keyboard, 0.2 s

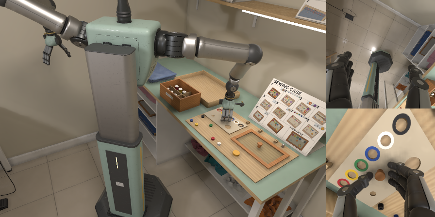R 426 883 1209, -1 100 0, -15 0 -99, 34, tips 0 -27 145, 23 25 146, 0 25 147, -23 25 147. L -639 547 1340, 0 100 0, 65 -1 76, 126, tips 0 76 145, 23 -74 147, 0 -74 147, -23 -74 147. Base. Camera 917, 1 56 83, 100 -2 0

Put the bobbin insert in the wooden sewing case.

R> f1 x1 thumb 0 1 0 middle 0 -1 0 ring 0 -1 0
